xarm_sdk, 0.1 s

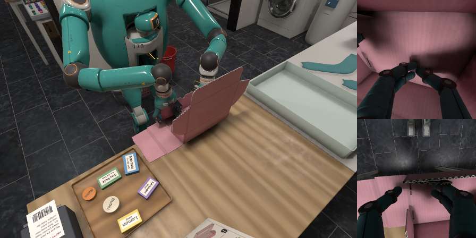R 492 -97 838, -5 8 -100, -4 100 8, 59, tips 0 -39 146, 12 37 146, -12 38 147. L 555 43 820, 26 -24 -94, -4 96 -26, 0, tips 0 7 144, 12 -7 146, -12 -10 147. Base. Camera 1008 -362 1480, -56 34 -75, 54 84 -2
right.set_servo_cartesian([491.9, -97.3, 837.6, 175.5, -2.9, -177.6])
right.set_gripper_position(400)
right.move_thumb(0.0, -39.0, 145.5)
right.move_index(11.5, 37.1, 146.4)
right.move_middle(-11.5, 37.8, 147.1)
left.set_servo_cartesian([555.5, 42.6, 820.2, -164.4, 13.7, -173.8])
left.set_gripper_position(0)
left.move_thumb(0.0, 6.9, 143.7)
left.move_index(11.5, -6.5, 145.9)
left.move_middle(-11.5, -9.7, 146.6)
base.move(0.0, 0.0, 0.0)

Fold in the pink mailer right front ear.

right.set_servo_cartesian([496.8, -98.0, 851.2, 175.5, -2.9, -177.6])
right.set_gripper_position(402)
right.move_thumb(0.0, -39.1, 145.6)
right.move_index(11.5, 39.1, 146.4)
right.move_middle(-11.5, 37.7, 147.2)
left.set_servo_cartesian([553.6, 45.4, 807.7, -165.4, 13.3, -173.9])
left.set_gripper_position(139)
left.move_thumb(0.0, 23.1, 149.1)
left.move_index(11.5, -18.1, 150.8)
left.move_middle(-11.5, -9.6, 147.2)
base.move(0.0, 0.1, 0.0)
